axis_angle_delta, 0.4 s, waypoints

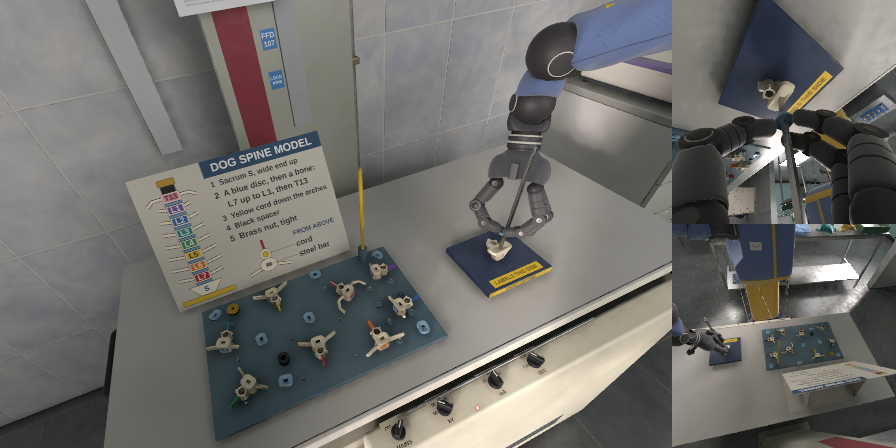R 585 -329 94, -32 31 -90, -87 -47 16, 11, tips 0 -20 159, 15 19 161, -15 7 159. Base. Camera 264 183 616, 69 -27 -67, -44 -89 -9

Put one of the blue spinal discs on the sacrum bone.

position: -0.1 0.1 -3.5; rotation: -0.17 -0.97 -0.17 0.5; gripper: 0.0; thumb: 0.0 0.2 -0.1; index: 0.0 -0.6 -0.2; middle: 0.0 0.0 0.0
base: 0.0 0.0 0.0
